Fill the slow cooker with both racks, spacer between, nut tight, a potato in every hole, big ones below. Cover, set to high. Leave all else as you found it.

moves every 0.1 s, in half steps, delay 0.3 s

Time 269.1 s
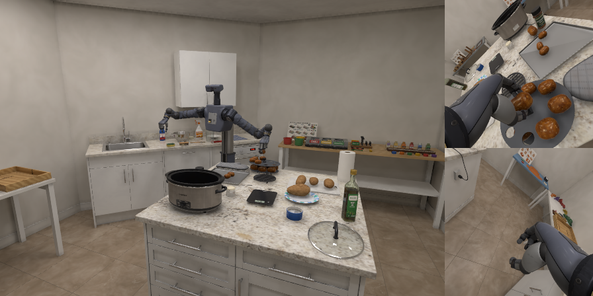C513 R354608907500600500450500414022t515521624i515573626m507543574r490540566l479539559e370578999 L591635800500600500547501588033t514478624i523429625m506430625r490457556l478459551e591614892

L541564512
L518564506
L506554501
L500538500t501487497i500506499m500507498
L498520499t500496499i500502499m500503499
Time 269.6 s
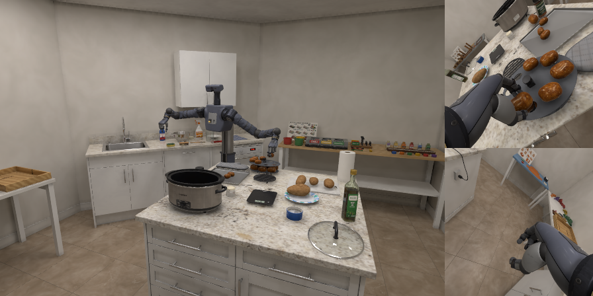C513 R354608907500600500450500414022t515521624i515573626m507543574r490540566l479539559e370578999 L608646805500600500547500588033t514478624i523429625m506430625r490457556l478459551e592614895

L500506500t500501500i500499500m500499500
Lt500502500i500498500m500498500
Lt500503500i500496500m500497500
Lt500504500i500496500m500496500
Lt501504500i500495500m500495500r500502504l500501502
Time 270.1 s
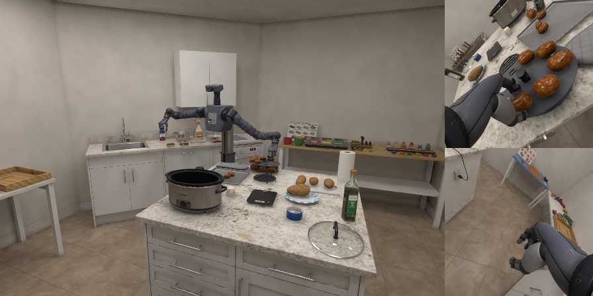C513 R354608907500600500450500414022t515521624i515573626m507543574r490540566l479539559e370578999 L609654805500600500547500588036t514480624i524428625m506428626r490457556l478459551e590616895

Lt501502500i500497500r500501504l501502505
Lr500502507l500501504
hold
L500496500r500500504l500500502
L498478499r500500502
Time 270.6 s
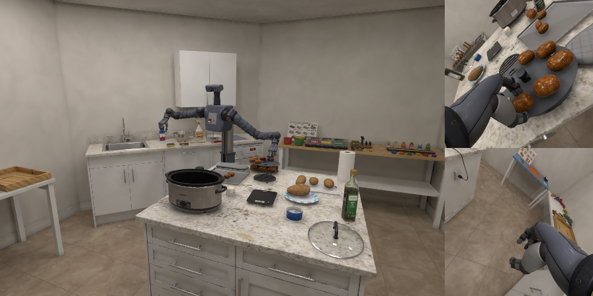C513 R354608907500600500450500414022t515521624i515573626m507543574r490540566l479539559e370578999 L609654805500600500547500588046t514484624i524423625m506423626r490459559l478460554e590616895

L495456497500496500500r500500502
L484432491500482500500r500500502l500500502
L468420484500470500500r500500502
L442436469500466500500
L420464454500466500500l501500501
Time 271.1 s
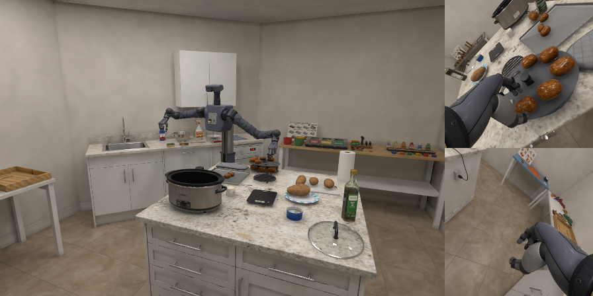C513 R354608907500600500450500414022t515521624i515573626m507543574r490540566l479539559e370578999 L608647805500600500544500590046t515484624i524423625m506422626r490459565l478460557e591615895

L409486445500470500500
L408496444499472502500
L408500444499472502500l500501501
L408500444500472500500t500501500i500499500
L405498445500472500500
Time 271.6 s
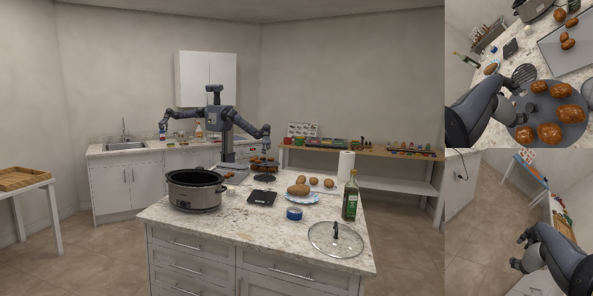C513 R354608907500600500450500414022t515521624i515573626m507543574r490540566l479539559e370578999 L589635794501600500516500599046t515484624i524423625m506422626r490459566l479460559e591615892

L405498445499472502500
L405500445499472502500
L405502445500474500500m500499499
L407502446500474500500
L407500446499472502500
